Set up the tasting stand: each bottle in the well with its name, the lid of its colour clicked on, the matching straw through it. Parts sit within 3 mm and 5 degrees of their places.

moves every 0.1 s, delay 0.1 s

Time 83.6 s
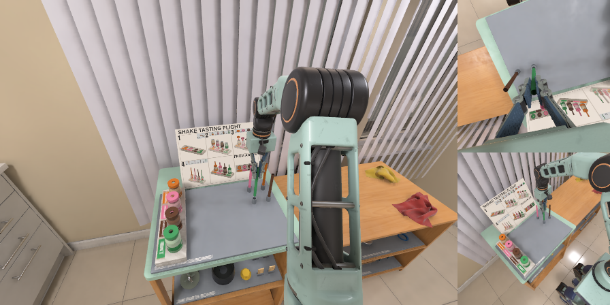C535 R526628397500600500401499485010e530524316

R487477490
R475472482
R466475476
R461480472
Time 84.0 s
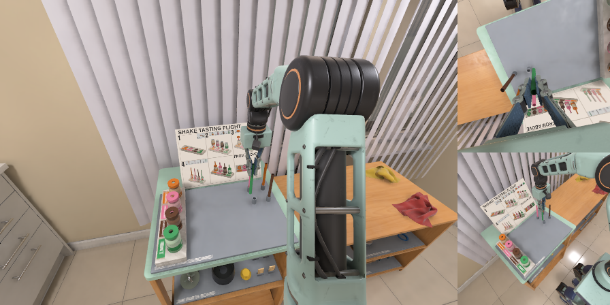C535 R516618390500600500401500485010e526518308

R460483471
R458485470
R457487470
R458490470
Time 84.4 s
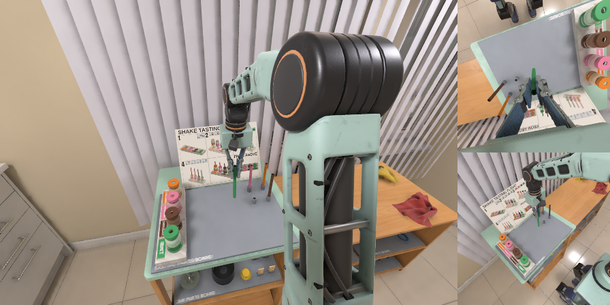C535 R500611379500600500401500485010e522514299

R458491470
R459492470
R458493470
R458494470
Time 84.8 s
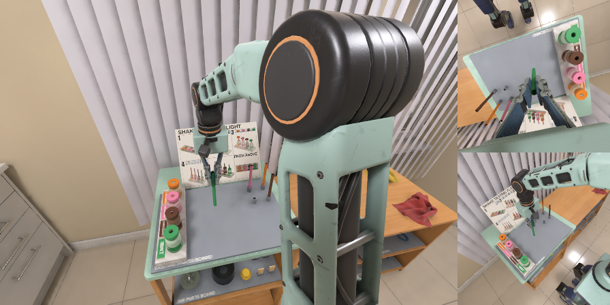C535 R482608365500600500401500485010e518510291

R458495470
R457496470500500501500
R458498471
R461500473
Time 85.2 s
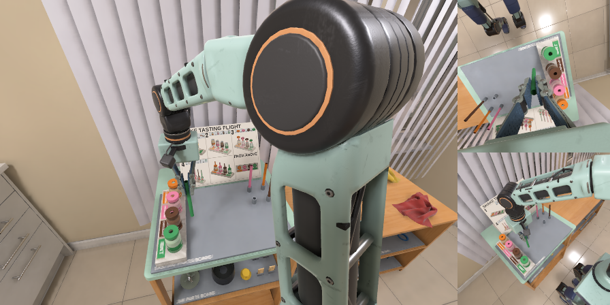C535 R463606352500600500401500485010e515509286

R465502475
R476504483
R485505489
R493504495
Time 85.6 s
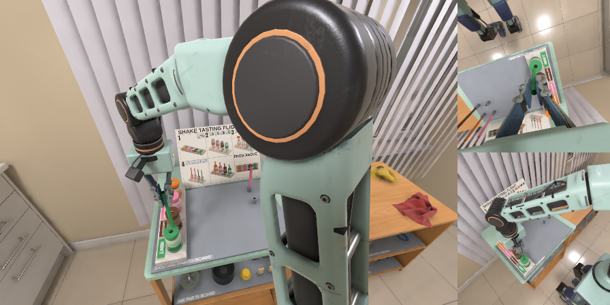C535 R451607343500600500401500485010e511509285

hold
hold
hold
R500504500
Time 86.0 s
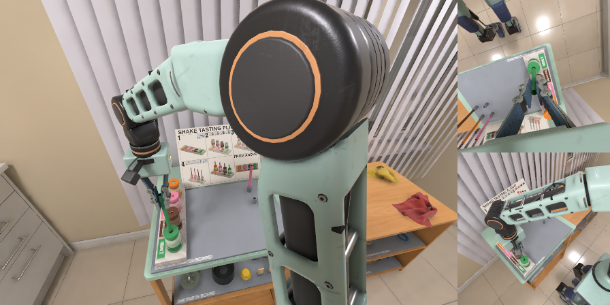C535 R449607342499600500401499485010e511509285

R500509500
R500511501
R500510501
R500513500
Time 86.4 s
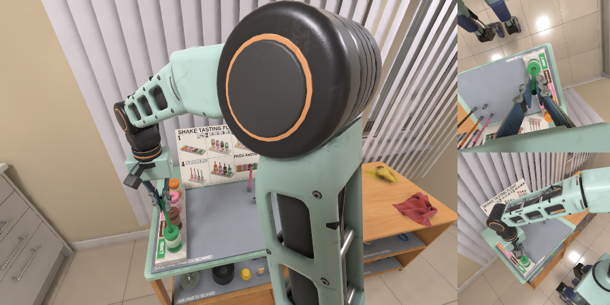C535 R449611342499600500401499485010e510510286

R500519500
R500529499
R500536500
R500536500
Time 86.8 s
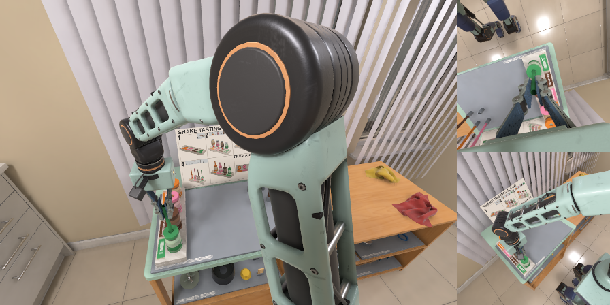C535 R450621342500600499401500485010e508511289

R500532500
R500523500
R500514500
hold
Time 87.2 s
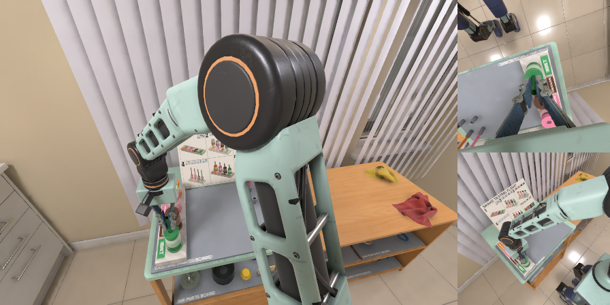C535 R449634342499600500401499485010e505514295

hold
R500501500500500500518
hold
hold
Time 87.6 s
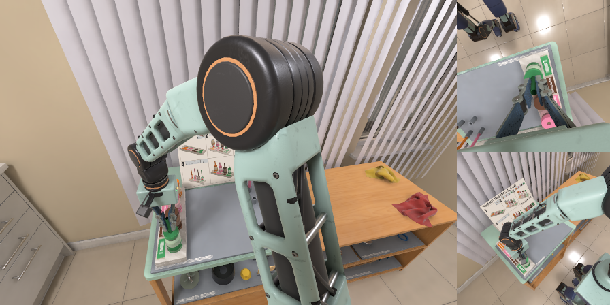C535 R449634342499600500401499485013e505514295

hold
hold
hold
hold
R500485500
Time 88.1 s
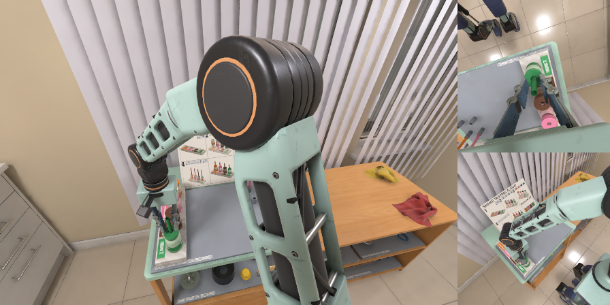C535 R449634342499600500401499485028e505514295

R501470501500500500505
R507461504
R516461509
R529470518
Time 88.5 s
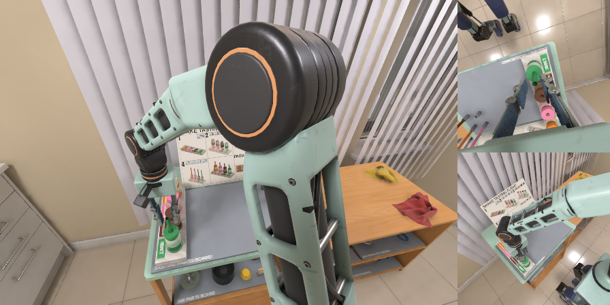C535 R451624343499600500401499485033e508512291

R539484525
R544492529
R545495528
R546497528
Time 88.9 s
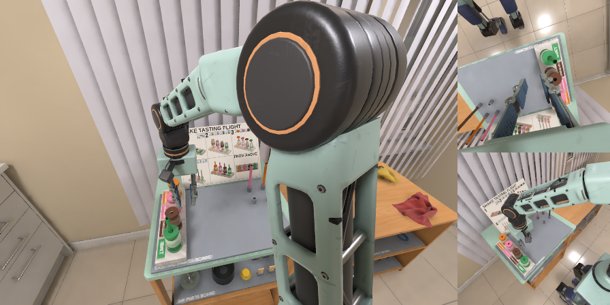C535 R466614352499600500401499485033e514510287

R545499528
R546500529
R546500529
R546501529
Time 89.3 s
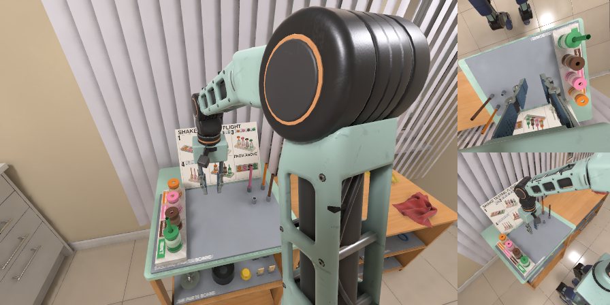C535 R486613365499600500401499485033e519510290

R546503528
R546503528
R546503528e514509519
R545504529e515510521
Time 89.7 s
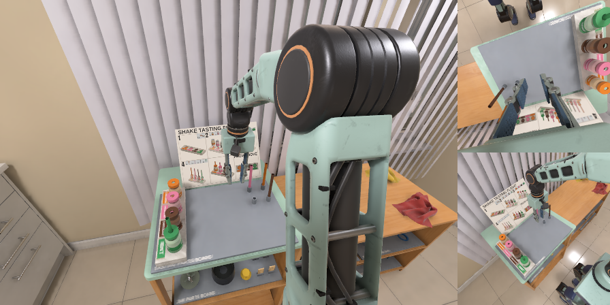C535 R508614379499600500401499485033e525514300

R546505529e515512522
R545505528
R545506528
R542508526
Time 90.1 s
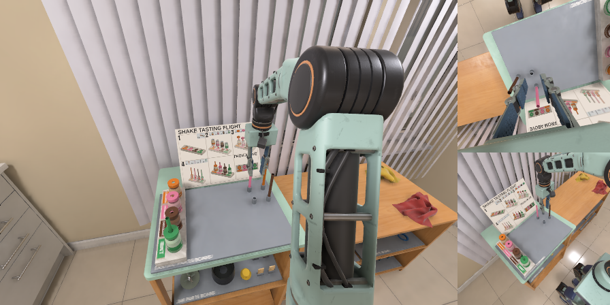C535 R526616390499600500401499485033e530518307

R537509523
R526509516
R515508510
R506505505
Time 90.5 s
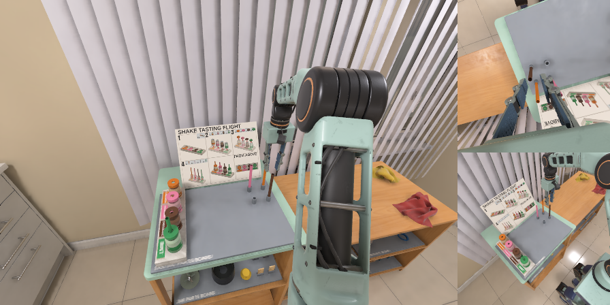C535 R541620399499600499401499485033e536524316

hold
hold
hold
R500500500
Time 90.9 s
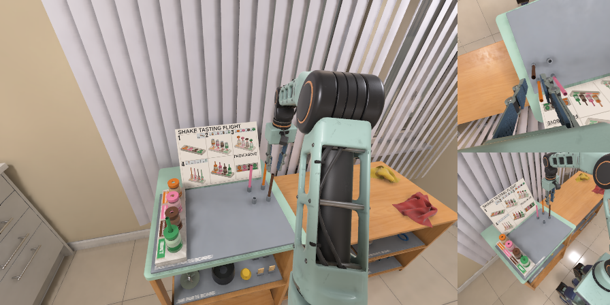C535 R543621401499600500401499485033e537525317

hold
R500505500
R500516500
R500528500
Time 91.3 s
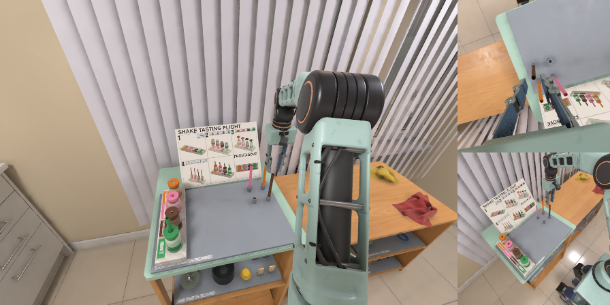C535 R543622401499600500401499485033e537525317

R500537500
R500535500500500500487
R500526500
R500515500
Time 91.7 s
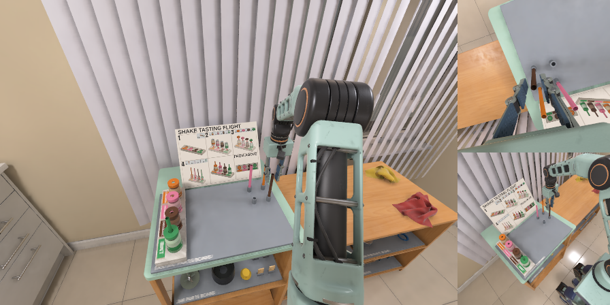C535 R543637401499600500401499485028e537529321

hold
R500501499
R500500500500500500480
R500500500
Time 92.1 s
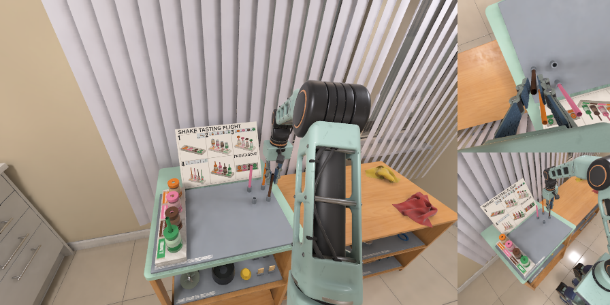C535 R543639401499600500401499485018e537530322

hold
hold
hold
hold
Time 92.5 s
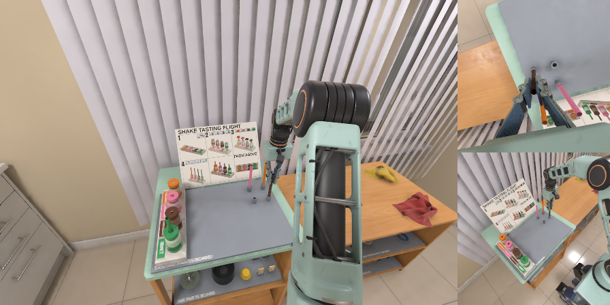C535 R543639401499600500401499485010e537530322

R500499500
R500491500
R500482500
R500474500
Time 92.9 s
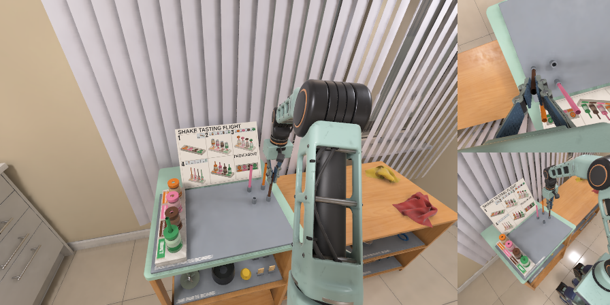C535 R543635401499600500401499485010e537529321

R500473500
R500482500
R500494500
hold
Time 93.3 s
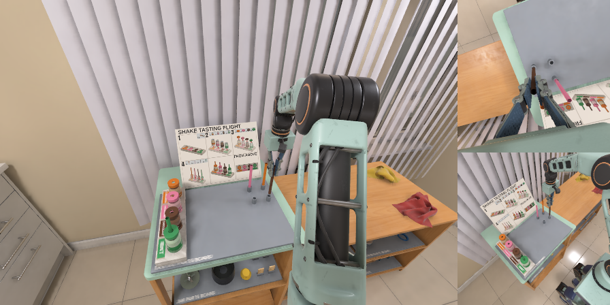C535 R543628401499600500401499485010e537527319

hold
R493489497
R484477494
R471473488
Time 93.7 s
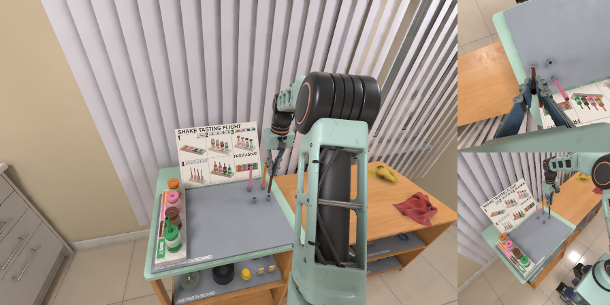C535 R540623399499600500401499485010e535525316

R461476484
R455481482
R453484482
R453487482
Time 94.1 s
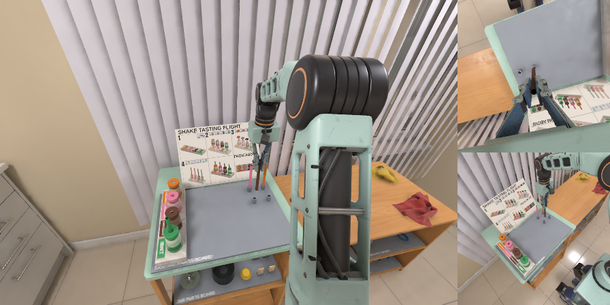C535 R524615393500600500401500485010e530520310

R452488481
R453490481
R453491481
R452492481
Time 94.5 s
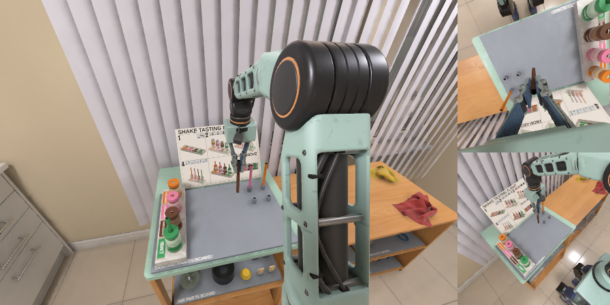C535 R503610385499600500401500485010e523515303

R452492481
R451493481
R451495481
R451496481
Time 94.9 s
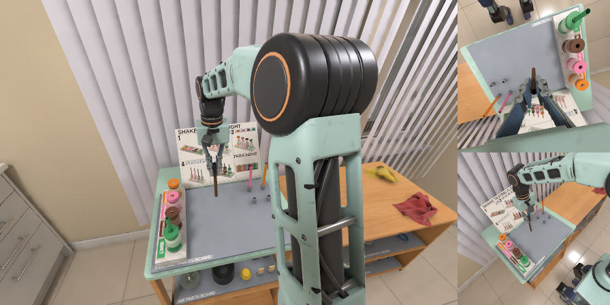C535 R479606375500600500401500485010e516514299

R452496481
R452497481
R453498482
R456501483
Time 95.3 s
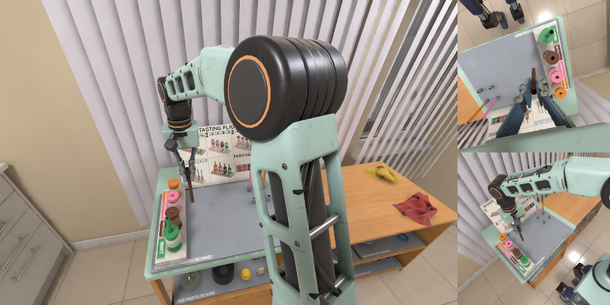C535 R461605368500600500401500485010e511514298

R460502485
R471505489
R483505493
R494504497
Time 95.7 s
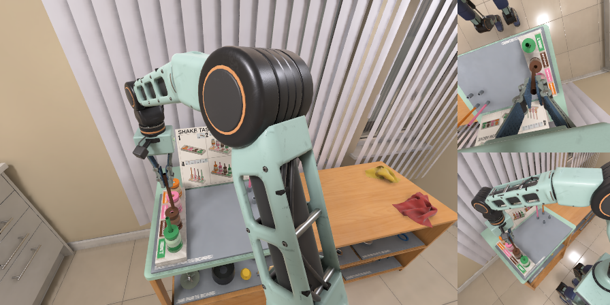C535 R446607362500600500401500485010e504517299

R498501499
R500500500
hold
R500501500
R500504500
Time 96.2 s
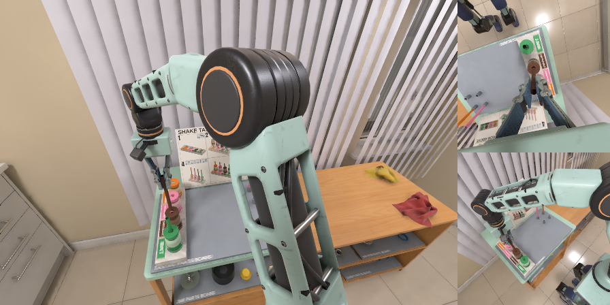C535 R445607362499600499401499485010e503517299

R500508500
R500510500
R500510500
R500513500
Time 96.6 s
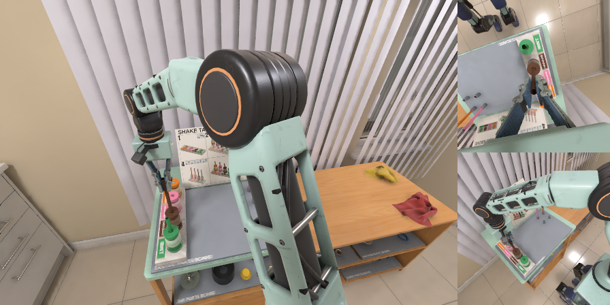C535 R445611361499600499401499485010e503517300

R500519500
R500530500
R500537501
R500537501
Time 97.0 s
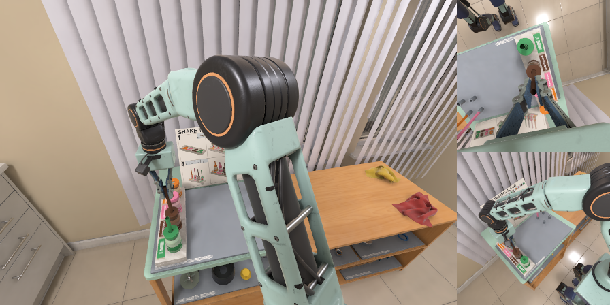C535 R445623362499600499401499485010e501519303

R500532500
R501522499
R501514499
R500506500
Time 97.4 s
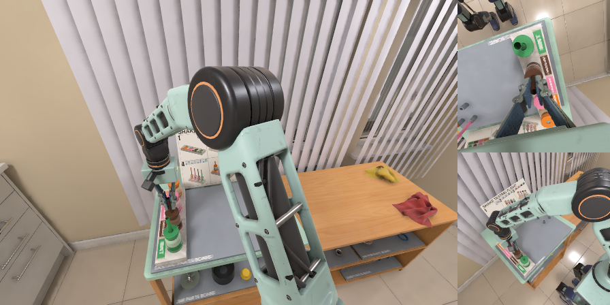C535 R445633361499600499401499485010e500522306

hold
hold
R500501500500500500518
hold
hold
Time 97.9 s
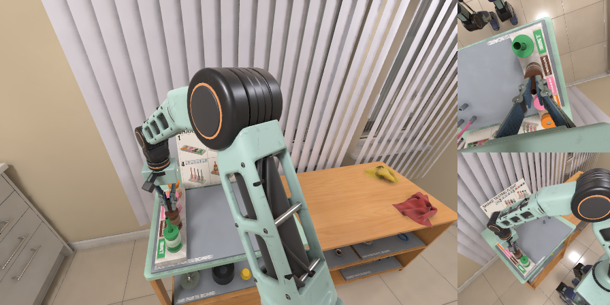C535 R445634361499600499401499485013e499522307

hold
hold
hold
hold
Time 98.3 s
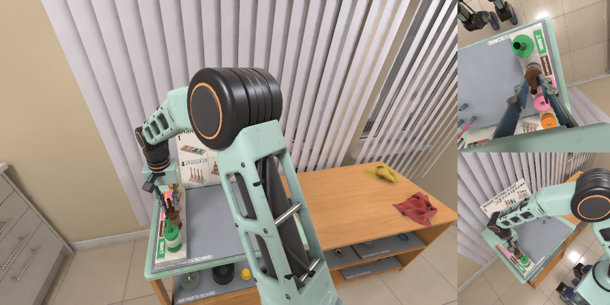C535 R445634361499600499401499485028e499522307

hold
R500486500
R501471501500500500505
R505460504
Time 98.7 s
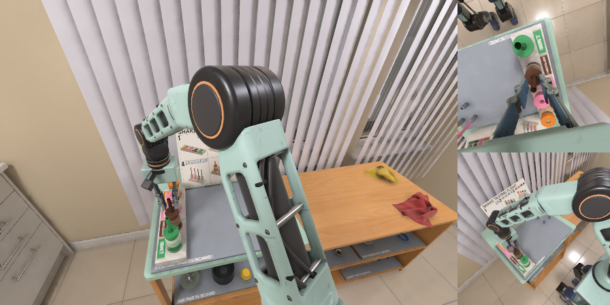C535 R445630361499600500401499485028e500521306

R512460508
R525470517
R536482525e518497504
R541492529
